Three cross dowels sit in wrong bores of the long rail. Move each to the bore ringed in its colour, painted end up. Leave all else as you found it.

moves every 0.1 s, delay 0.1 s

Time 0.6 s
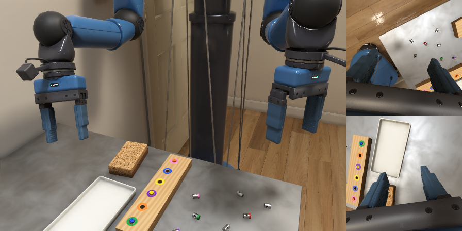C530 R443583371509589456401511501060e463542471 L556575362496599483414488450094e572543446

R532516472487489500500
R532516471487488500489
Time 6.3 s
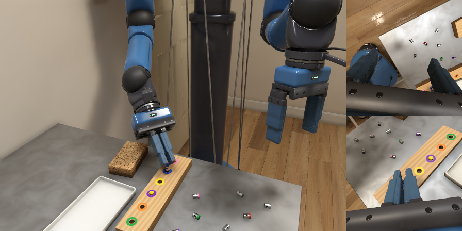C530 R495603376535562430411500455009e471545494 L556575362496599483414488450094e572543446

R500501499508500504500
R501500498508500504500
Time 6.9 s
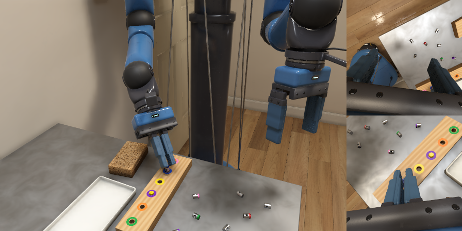C530 R495604375531572438411500455009e471545490 L556575362496599483414488450094e572543446

R500504500
R500505500
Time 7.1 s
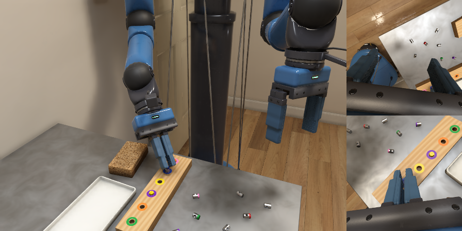C530 R495605375531572438411500455009e471545490 L556575362496599483414488450094e572543446

R500504500
R500503500
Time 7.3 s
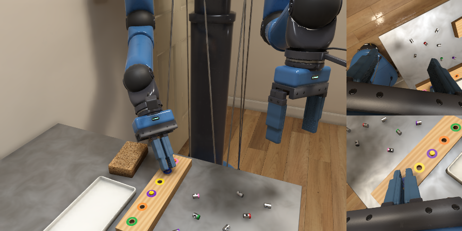C530 R495606375531572438411500455009e471545489 L556575362496599483414488450094e572543446

hold
hold
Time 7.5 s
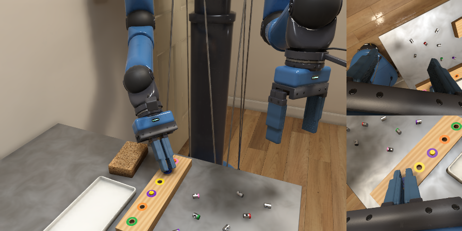C530 R495607375531572438411500455009e471545489 L556575362496599483414488450094e572543446

hold
R500500500500500500517
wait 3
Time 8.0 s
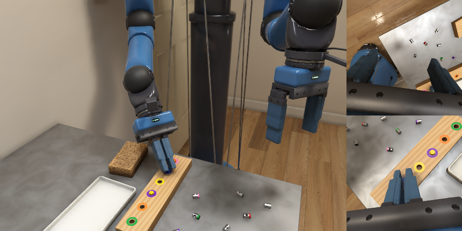C530 R495607375531572438411500455009e471545489 L556575362496599483414488450094e572543446

hold
hold
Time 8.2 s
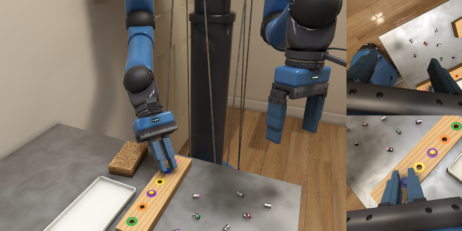C530 R495607375531572438411500455023e471545489 L556575362496599483414488450094e572543446

R500497501
R500493501
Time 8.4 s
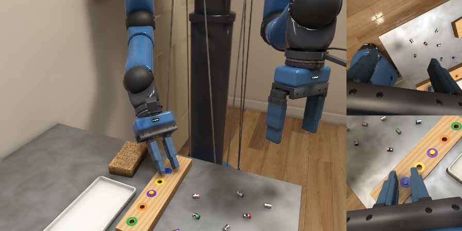C530 R495607375531572438411500455026e471545489 L556575362496599483414488450094e572543446

R502489505498500499500
R506487513495498498500
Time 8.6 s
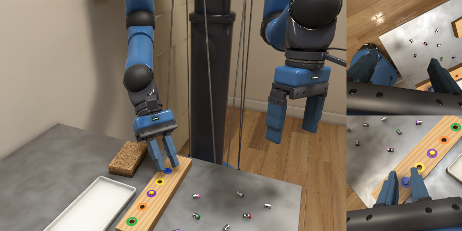C530 R495605375531572438411500455026e471545490 L556575362496599483414488450094e572543446

R509490519493497497500
R509497522493498496500 L500499501
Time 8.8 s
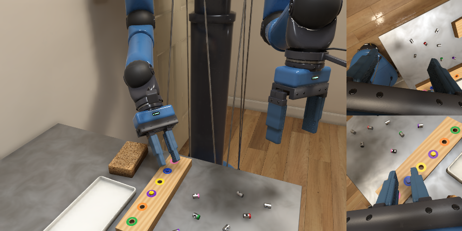C530 R496602378533569436411500454026e471545494 L556575362496599483414488450094e572543446

R507501517495498497500
R504501507
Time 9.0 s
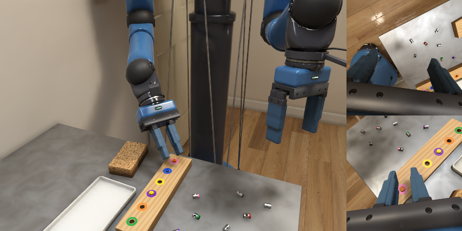C530 R498602383536565433412500453026e470545500 L556575362496599483414488450094e572543446

hold
R500500499
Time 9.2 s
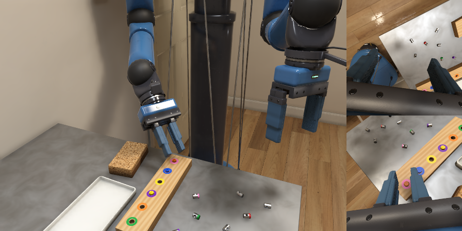C530 R499602385537563432412500452026e470544502 L556575363496599483414488450094e572543447

hold
R500502500
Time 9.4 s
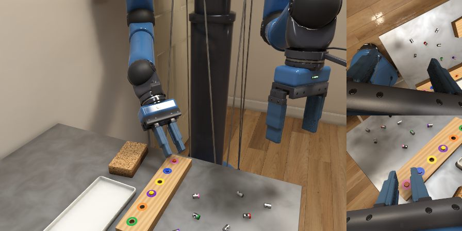C530 R499602385538563432413500452026e470544502 L556575362496599483414488450094e572543447

R500507501
R500510501
